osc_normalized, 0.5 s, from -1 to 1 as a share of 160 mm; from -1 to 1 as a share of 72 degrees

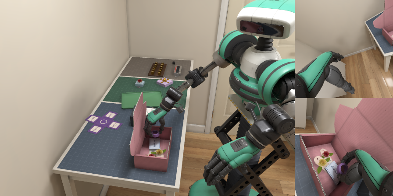R 485 -20 89, 2 2 -100, 97 23 2, 35, tips 15 20 125, 24 69 125, 6 71 125, -10 43 56, -22 42 51. L 359 476 316, 0 0 -100, -100 0 0, 96, tips 15 12 123, 21 -106 124, 4 -106 125, -13 -107 122, -28 -104 102. Base. Camera 652 959 888, -11 -85 -51, -99 14 -2

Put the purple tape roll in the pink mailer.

[0.003, -0.001, -0.241, 0.000, 0.000, 0.000, 0.59, 0.000, 0.000, 0.000, 0.000, 0.000, 0.000, 0.000, 0.000, 0.000, 0.000, 0.000, 0.000, 0.000, 0.000, 0.000, 0.000, 0.000, 0.000, 0.000, 0.000, 0.000, -1.00, 0.000, 0.000, 0.000, 0.000, 0.000, 0.000, 0.000, 0.000, 0.000, 0.000, 0.000, 0.000, 0.000, 0.000, 0.000, 0.000, 0.000, 0.000]
